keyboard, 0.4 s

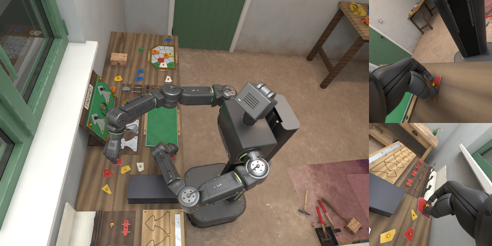R -184 987 478, 0 100 0, -19 0 -98, 0, tips 13 31 105, 14 50 106, 5 37 55, -9 35 48, -18 35 44. L 74 1232 635, 0 100 1, -66 1 -75, 10, tips 12 -23 104, 13 -55 105, 5 -37 62, -8 -34 56, -18 -32 50. Base. Camera 1251, 9 81 57, 99 -11 0

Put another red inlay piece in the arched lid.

L> a1 s1
